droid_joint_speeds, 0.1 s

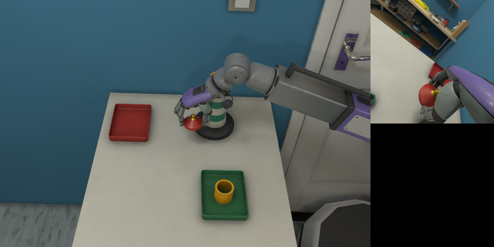R joints 19 108 185 1 -71 -2, 759 -228 127, 0 0 -100, 95 -30 0, 50, tips 14 14 122, 24 78 123, 7 79 123, -8 29 64, -17 31 57. Torso joints 427. Camera 950 588 970, -14 -69 -71, -98 18 2

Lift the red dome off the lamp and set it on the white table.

[-0.07, -0.32, -0.031, -0.22, 0.27, 0.39, 0.62, 0.000, 0.000, 0.000, 0.000, 0.000, 0.000, 0.000, 0.000, 0.000, 0.000, 0.000, 0.000, 0.000, 0.000, 0.000, 0.000]
